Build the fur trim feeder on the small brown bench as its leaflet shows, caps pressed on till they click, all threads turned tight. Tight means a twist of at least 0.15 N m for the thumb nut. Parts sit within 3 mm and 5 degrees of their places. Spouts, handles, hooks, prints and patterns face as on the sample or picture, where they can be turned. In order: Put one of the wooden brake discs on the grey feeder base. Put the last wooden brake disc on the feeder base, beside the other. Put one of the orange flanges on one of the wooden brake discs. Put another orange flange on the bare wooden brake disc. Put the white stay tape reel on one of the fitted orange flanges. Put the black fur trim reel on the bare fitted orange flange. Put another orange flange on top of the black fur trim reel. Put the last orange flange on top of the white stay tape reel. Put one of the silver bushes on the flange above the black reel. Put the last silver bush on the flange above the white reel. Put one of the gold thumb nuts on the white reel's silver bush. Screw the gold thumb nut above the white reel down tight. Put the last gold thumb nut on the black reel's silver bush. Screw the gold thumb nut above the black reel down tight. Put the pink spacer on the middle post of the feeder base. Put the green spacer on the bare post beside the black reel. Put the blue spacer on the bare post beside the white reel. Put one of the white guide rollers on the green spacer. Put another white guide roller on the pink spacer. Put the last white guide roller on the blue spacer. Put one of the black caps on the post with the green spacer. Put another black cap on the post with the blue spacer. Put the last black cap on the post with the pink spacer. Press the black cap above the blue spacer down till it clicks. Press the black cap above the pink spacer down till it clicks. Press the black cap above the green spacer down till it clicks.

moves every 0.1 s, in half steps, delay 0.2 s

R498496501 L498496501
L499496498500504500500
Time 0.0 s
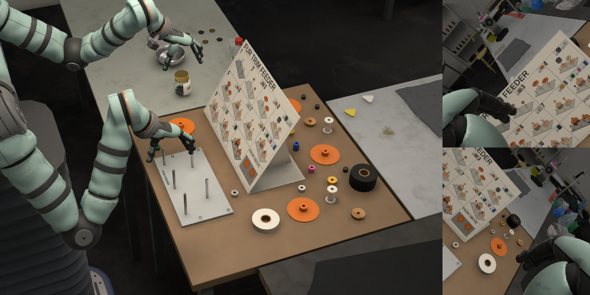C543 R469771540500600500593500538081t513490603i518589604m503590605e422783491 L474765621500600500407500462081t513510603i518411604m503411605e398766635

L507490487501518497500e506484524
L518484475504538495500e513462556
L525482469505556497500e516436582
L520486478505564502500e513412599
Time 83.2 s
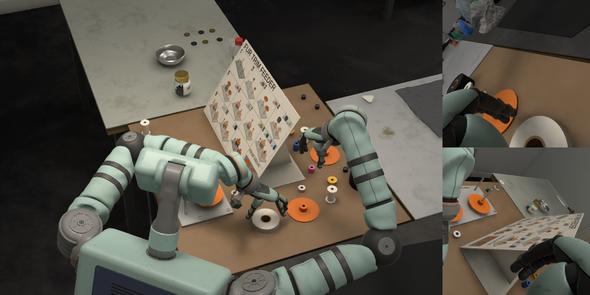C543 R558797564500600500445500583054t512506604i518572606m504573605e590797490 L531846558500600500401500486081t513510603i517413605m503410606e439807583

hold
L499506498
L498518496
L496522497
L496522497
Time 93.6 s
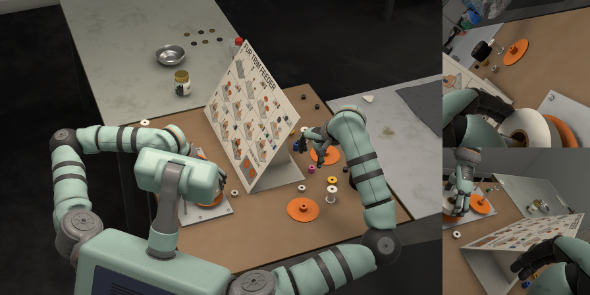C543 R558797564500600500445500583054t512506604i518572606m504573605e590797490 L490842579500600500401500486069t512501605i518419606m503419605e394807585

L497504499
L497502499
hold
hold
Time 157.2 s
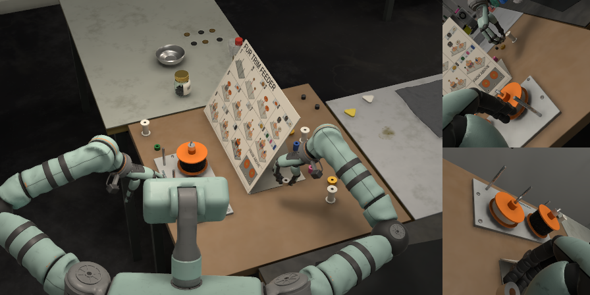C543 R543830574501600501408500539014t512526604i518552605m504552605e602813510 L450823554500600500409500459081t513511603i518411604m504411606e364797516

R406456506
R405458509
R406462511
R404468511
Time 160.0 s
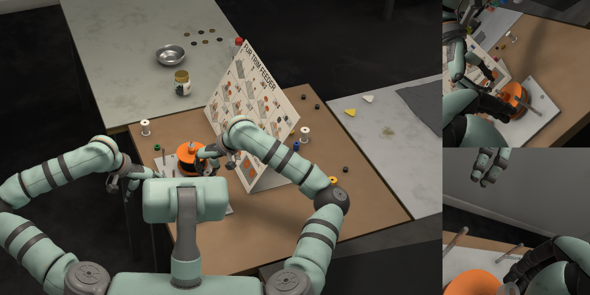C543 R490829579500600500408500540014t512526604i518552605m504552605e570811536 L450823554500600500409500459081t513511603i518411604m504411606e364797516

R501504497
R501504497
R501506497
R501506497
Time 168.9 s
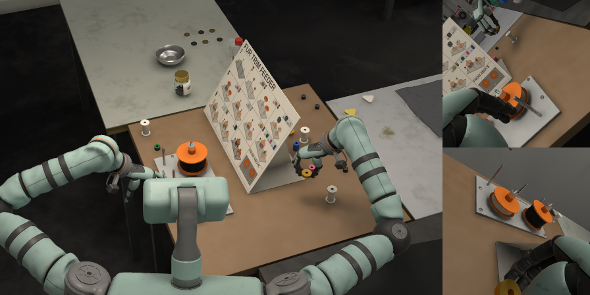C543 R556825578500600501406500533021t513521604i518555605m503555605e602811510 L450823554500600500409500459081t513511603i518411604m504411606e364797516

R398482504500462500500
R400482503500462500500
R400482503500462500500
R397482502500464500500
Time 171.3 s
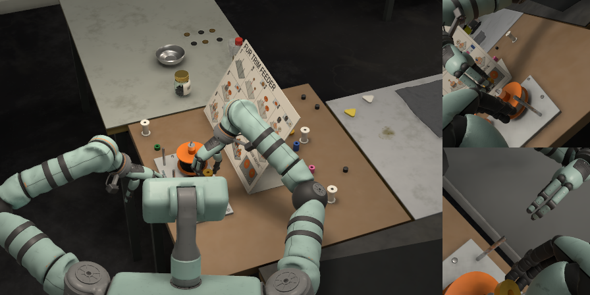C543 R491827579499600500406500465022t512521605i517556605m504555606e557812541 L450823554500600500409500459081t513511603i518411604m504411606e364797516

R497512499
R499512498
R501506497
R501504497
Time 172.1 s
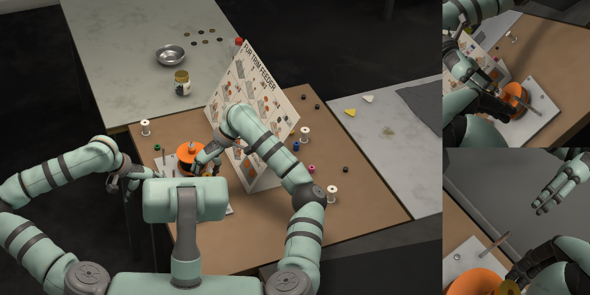C543 R490831579499600500406500465022t512521604i517556605m504555606e557814541 L450823554500600500409500459081t513511603i518411604m504411606e364797516

hold
hold
R503498496
R503500496500502500500
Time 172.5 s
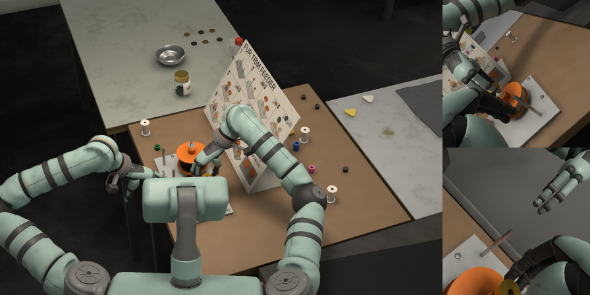C543 R490832579499600500406500465021t512521604i518555605m504555606e557815541 L450823554500600500409500459081t513511603i518411604m504411606e364797516

R501500497500512500500
R501498497500522500500
R503496496500528500500
R501496497500528500500
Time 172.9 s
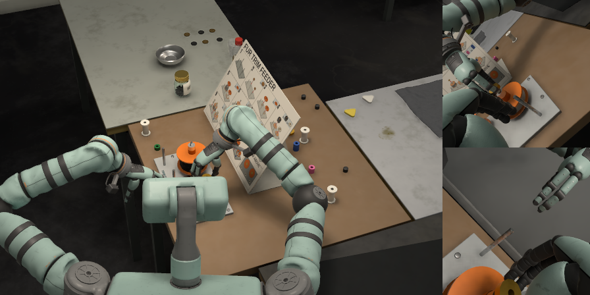C543 R490832579500600500404500471021t512522604i518555605m503556606e559816540 L450823554500600500409500459081t513511603i518411604m504411606e364797516

R501496497500528500500
R501496497500530500500
R501496497500530500500
R501496497500526500500
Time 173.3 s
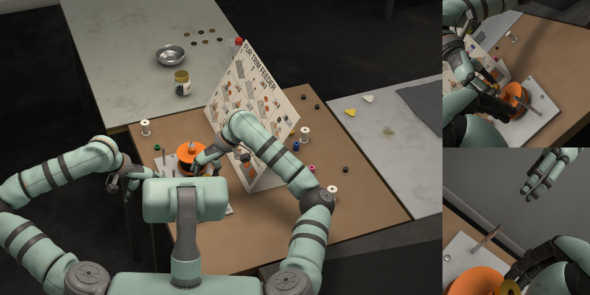C543 R490832579500600500401500490021t512522604i518555605m503556606e562817539 L450823554500600500409500459081t513511603i518411604m504411606e364797516

R501496497500516500500
hold
hold
Rt502512497i499492498m500494498
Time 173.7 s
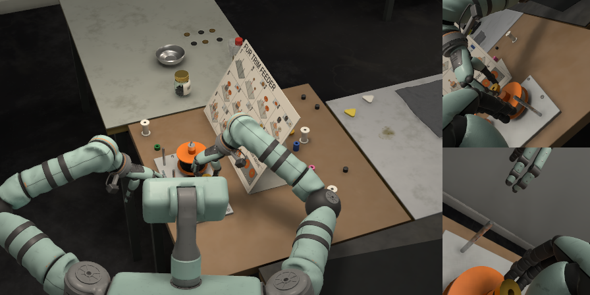C543 R490832579500600500400500508021t512522604i518555605m503556606e566816538 L450823554500600500409500459081t513511603i518411604m504411606e364797516

Rt501504499i500497499m500498499
Rt500499500i500501500m500501500
Rt500499500i500501500m500502500
R503496496t500499500i500502500m500502500
Rt500498500i500502500m500502500
Rt500495500i500506500m500507500
Rt501490500i500511500m500511499
Ri499510500
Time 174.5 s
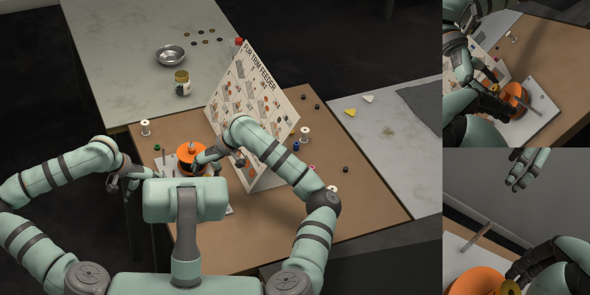C543 R490832579500600500400500508027t512519604i519559606m503559606e566816538 L450823554500600500409500459081t513511603i518411604m504411606e364797516

hold
hold
hold
hold
hold
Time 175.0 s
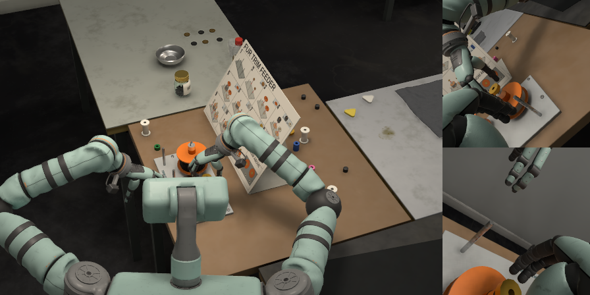C543 R490832579500600500400500508047t513509604i518569606m503569605e566816538 L450823554500600500409500459081t513511603i518411604m504411606e364797516

R497496499
R485498501
R473500500
R477498490500498500500
R484498479501496502500t500501500
R486498478501494502500t501505500
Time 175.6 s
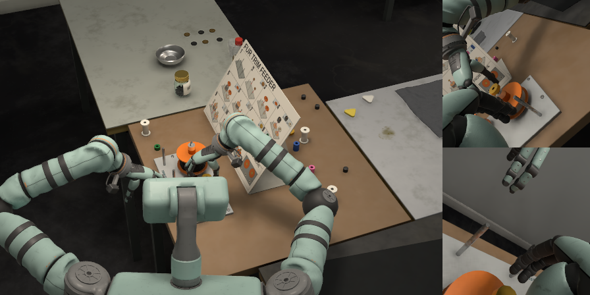C543 R487832580500600500400500508048t513508604i518569606m503569605e563816539 L450823554500600500409500459081t513511603i518411604m504411606e364797516

R483498484500494500500t501507500
R481498494500494500500t500507500
R482498505500494500500t499508500
R487498514500494500500
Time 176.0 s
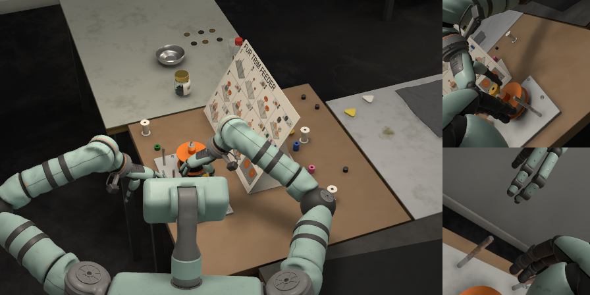C543 R484832576500600500400500505051t514505604i518569606m503569605e562817539 L450823554500600500409500459081t513511603i518411604m504411606e364797516

R493498522500494500500t495506500
R500498527502492499500t491506500
R508498528502492499500t489501500
R516500521500494500500t487494500
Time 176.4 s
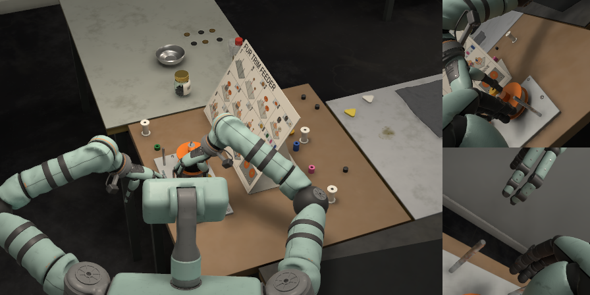C543 R480832579500600500400500500041t522516604i518569606m503569605e556816541 L450823554500600500409500459081t513511603i518411604m504411606e364797516

R524502512501494502500t489490500
R525500500503494501500t493488500
R523496488502494499500t498488500
R516496478500494500500t504495501
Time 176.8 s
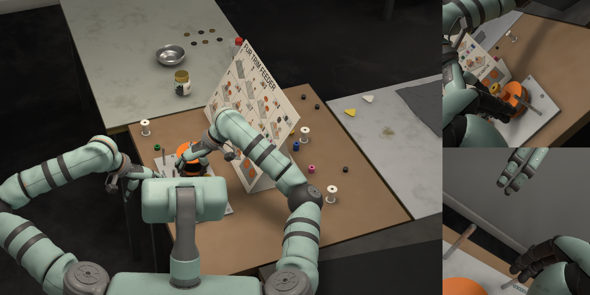C543 R482833583500600500400500496039t509518604i518569606m503569605e555816541 L449823555500600500409500458081t513511603i518411604m504411606e364797516

R511496474500494500500t506498501
R505496470500494500500t508501501
R498496470498494501500t509503501
R491496473498494501500t507506500
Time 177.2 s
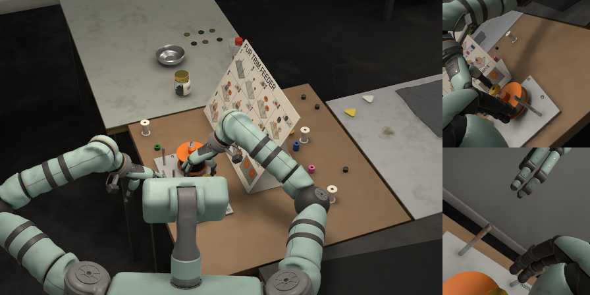C543 R486833580500600501400500492051t506506604i518569606m503569605e559816540 L450823554500600500409500459081t513511603i518411604m504411606e364797516

R485498481500494500500t505507500
R482498491500494500500t502506500
R483498502500494500500t499503500
R486498512500494500500t497501500
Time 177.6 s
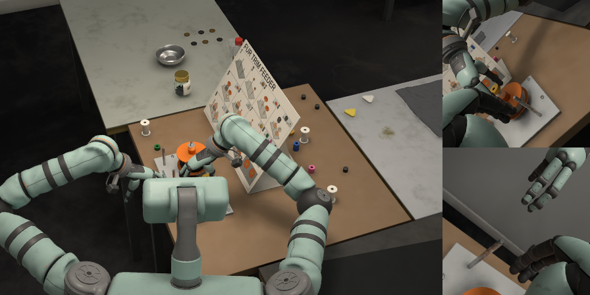C543 R484833575500600500401500487048t516509605i518569606m503569605e560817540 L450823554500600500409500459081t513511603i518411604m504411606e364797516

R490496519500494500500t495500500
R495498525500494500500t491499500
R504500529502494499500t490496500
R513502525502494499500t488491500
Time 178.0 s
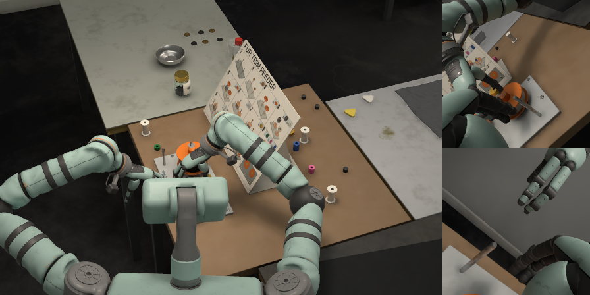C543 R480832577500600500402500483043t522514604i518569606m503569605e555816541 L450823554500600500409500459081t513511603i518411604m504411606e364797516

R523502518501494502500t487486500
R527500504501494502500t492484500
R526498493500494500500t497486500
R519494481500494500500t502495500
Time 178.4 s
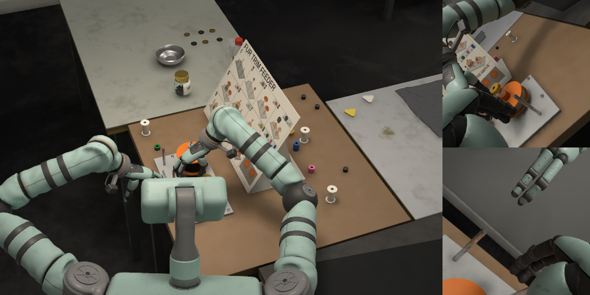C543 R482833582500600500402500478044t508513604i518569606m503569605e553815542 L450823555500600500409500459081t513511603i518411604m504411606e364797516

R514496475502494499500t505502501
R510498472500494500500t506505501
R505498470498494501500t506506501
R495498473500494500500t506508500
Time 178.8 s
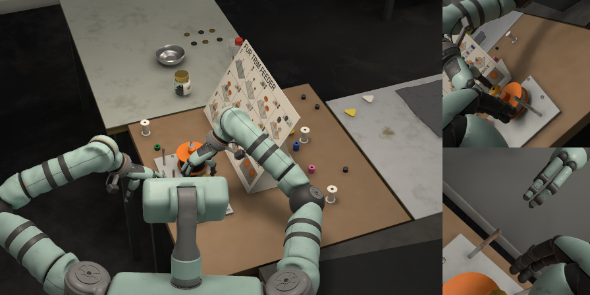C543 R486833579500600501403500474053t508504604i518569606m503569605e556816541 L450823554500600500409500459081t513511603i518411604m504411606e364797516

R487496480500494500500t504508500
R483496489500494500500t502507500
R481498499500494500500t500505500
R482498509500494500500t498504500
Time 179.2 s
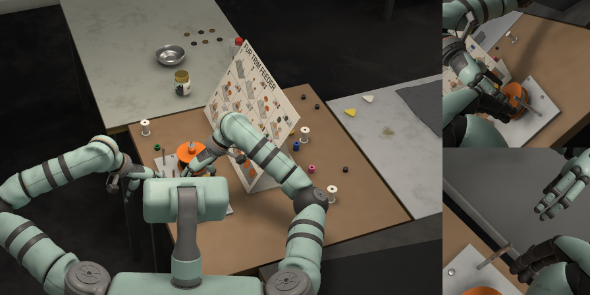C543 R485833574500600500405500470048t515509604i518569606m503569605e557817541 L450823554500600500409500459081t513511603i518411604m504411606e364797516

R486498516500494500500t496502500
R491498523500494500500t492500500
R499500528500494500500t490496500
R508502525500494500500t489491500
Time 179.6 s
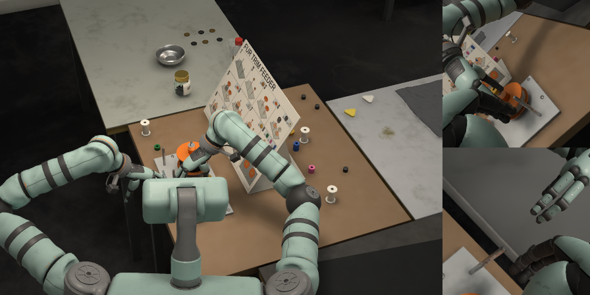C543 R481832575500600500406500466040t521516604i518569606m503569605e552816542 L450823554500600500409500459081t513511603i518411604m504411606e364797516

R518502518501494502500t491488500
R523500506503494501500t495485500
R525498496502494499500t499487500
R524496485500494500500t501491500
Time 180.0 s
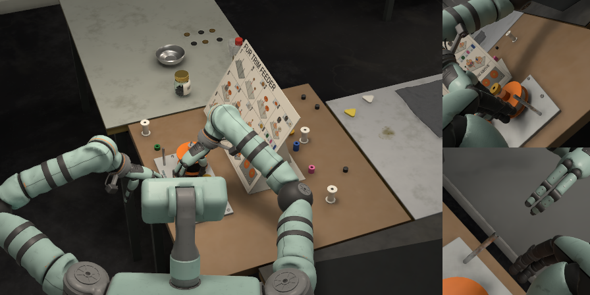C543 R482833581500600500408500461042t508515604i518569606m503569605e549814542 L449823555500600500409500458081t513511603i518411604m504411606e364797516

R518496479500494500500t503496500
R510498486t505501501
Rt505504501
R503496496t505505501
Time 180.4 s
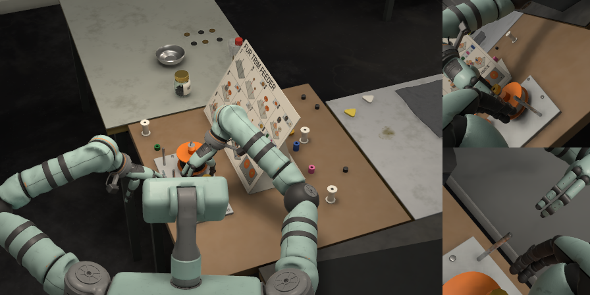C543 R486833578500600500409500458053t508503604i518569606m503569605e552815542 L450823554500600500409500459081t513511603i518411604m504411606e364797516

Rt504506500
R500496496t503507500
R502496486t502507500
R502494474t502508500
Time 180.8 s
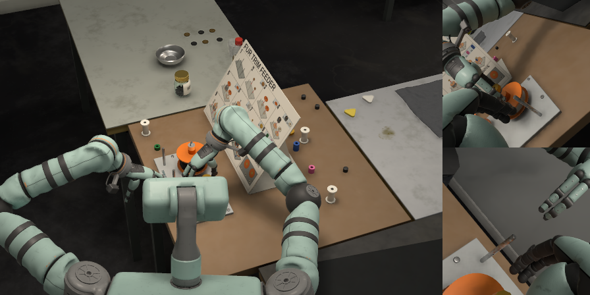C543 R487833578500600500410500457052t513505604i518569606m503569605e553815542 L450823554500600500409500459081t513511603i518411604m504411606e364797516

R497494472
R491496478t500509500
R485498488
R481498499t498504500
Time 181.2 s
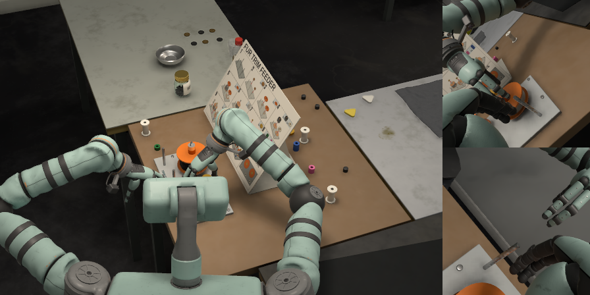C543 R486833574500600501410500457047t515510604i518569606m503569605e556816541 L450823554500600500409500459081t513511603i518411604m504411606e364797516

R480498508t498501500
R481498516t496500500
R488498524t493498500
R497498529t491494500
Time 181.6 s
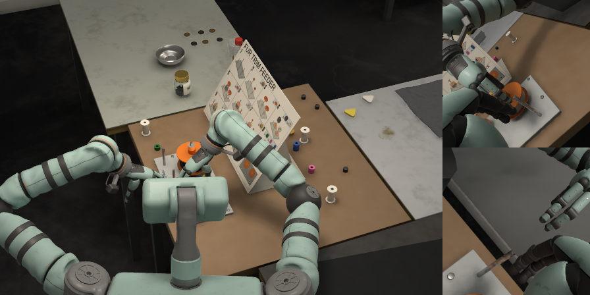C543 R483833573500600500410500457042t518515604i518569606m503569605e552816542 L450823554500600500409500459081t513511603i518411604m504411606e364797516

R508500525t491490500
R516502519t493487500
R523500509t497487500
R524496499t501489500
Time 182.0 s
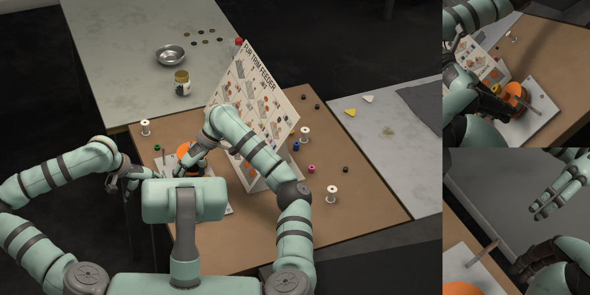C543 R480832579500600500410500457038t511519604i518569606m503569605e547814542 L449823554500600500409500458081t513511603i518411604m504411606e364797516

R522496486t502493500
R520496478t504497500
R514498475t504500501
R506498472t505503501
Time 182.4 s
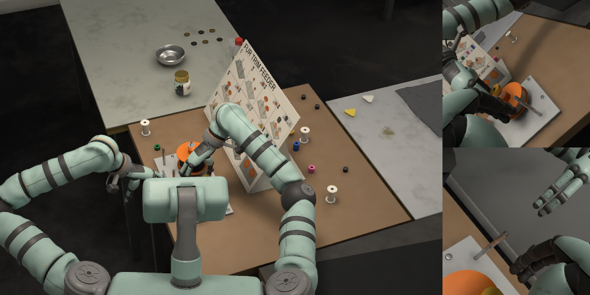C543 R485833579500600500410500457052t508505604i518569606m503569605e551814542 L450823554500600500409500459081t513511603i518411604m504411606e364797516

R498496474t504505501
R492496480t503507501
R485498488t501507500
R480498497t500506500
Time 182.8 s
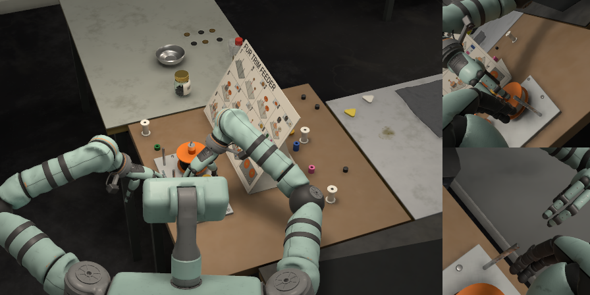C543 R486833574500600501410500457053t513503605i518569606m503569605e555816541 L450823554500600500409500459081t513511603i518411604m504411606e364797516

R481498507t498505500
R484498517t496504500
R488498524t492504499
R492500529t487502499
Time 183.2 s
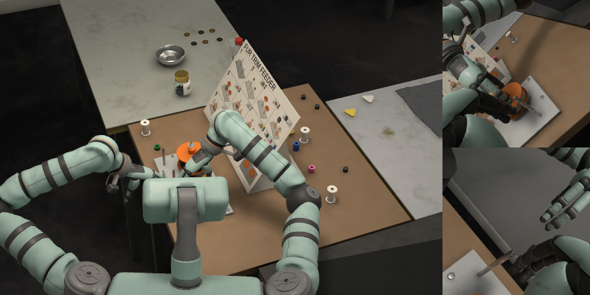C543 R483833573500600500409500458048t520508605i518569606m503569605e553816542 L450823554500600500409500459081t513511603i518411604m504411606e364797516

R503500528t485495500
R516502521t486489501
R523500510t491487501
R526498498t496487500
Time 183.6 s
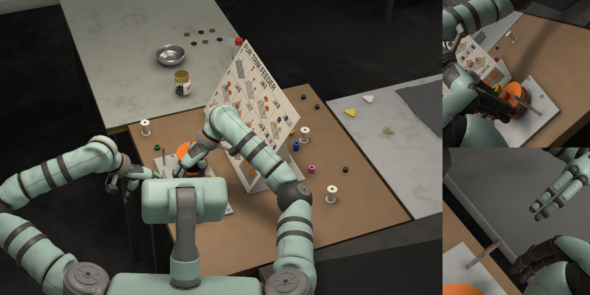C543 R480833579500600500409500458036t514521603i518569606m503569605e547814542 L449823554500600500409500458081t513511603i518411604m504411606e364797516

R522496486t500491500
R518494479t502495500
R514496475t504498500
R508498473t505501500
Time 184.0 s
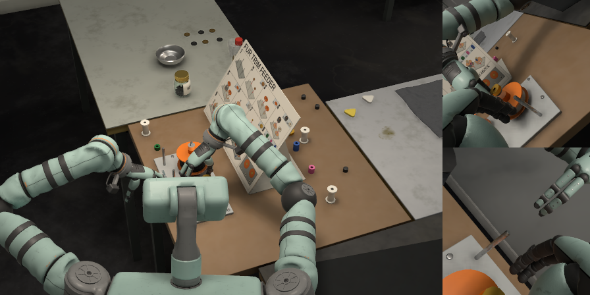C543 R485833579500600500410500457050t505507604i518569606m503569605e551815542 L450823554500600500409500459081t513511603i518411604m504411606e364797516

R498498474t506504501
R491496478t506506501
R484496486t504507501
R480498497t502508500
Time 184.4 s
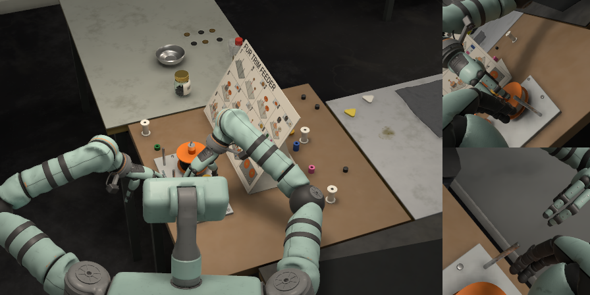C543 R487833574500600501410500457054t510502604i518569606m503569605e555816541 L450823554500600500409500459081t513511603i518411604m504411606e364797516

R480498508t500507500
R482498518t497507500
R488498524t493505500
R494500528t491501500
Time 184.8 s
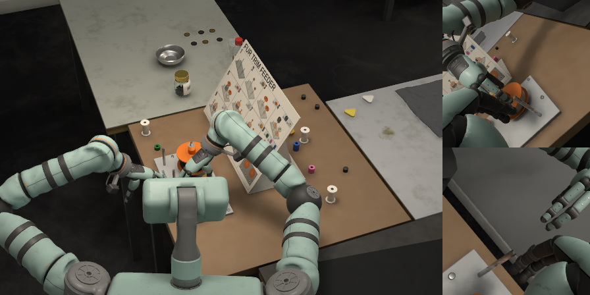C543 R483833573500600500409500458049t520508604i518569606m503569605e553816542 L450823554500600500409500459081t513511603i518411604m504411606e364797516

R503500528t489495500
R516500521t487490500
R523500510t489487500
R528500501t493485500
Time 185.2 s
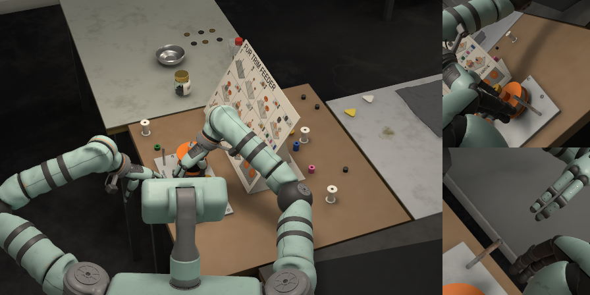C543 R480833578500600500409500458035t517521603i518569606m503569605e547814542 L449823554500600500409500458081t513511603i518411604m504411606e364797516

R526498489t498487500
R519496481t502491500
R512496485t504495501
Rt505499501
